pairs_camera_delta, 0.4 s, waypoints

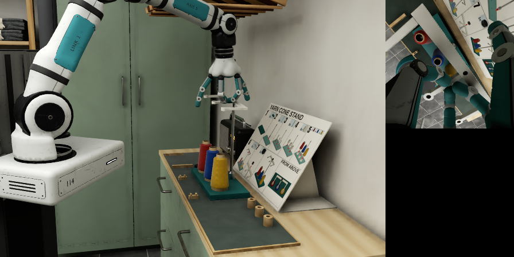R 111 -87 1257, 6 95 30, 28 27 -92, 7, tips 0 -11 132, 89 -29 145, 7 10 133, -7 9 133, -89 -29 145. Base. Camera 463, 1 -98 -20

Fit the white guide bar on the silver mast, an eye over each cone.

position x=+0 y=+10 z=+3 rotation rx=-3.9 ry=+0.1 rz=-0.9 grip=-7 thumb thumb_x=+0 thumb_y=+6 thumb_z=-4 index index_x=+0 index_y=+0 index_z=+0 middle middle_x=-4 middle_y=-7 middle_z=-7 ring ring_x=+4 ring_y=-7 ring_z=-6 little little_x=-1 little_y=+0 little_z=+0 | base forward=+0 left=+0 turn_left=+0.0
